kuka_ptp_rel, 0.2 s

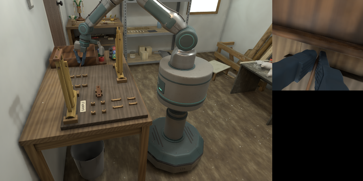R joints 21 48 85 9 32 -116, 685 -229 802, 26 -1 -96, -96 4 -26, 4. Torso joints 101. Base. Camera 515 975 1356, -15 -81 -56, -98 18 2

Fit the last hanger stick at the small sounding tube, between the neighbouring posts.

PTP_REL {A1 1.15, A2 -4.84, A3 2.83, A4 3.22, A5 4.00, A6 -5.76}
GRIP(0.0)
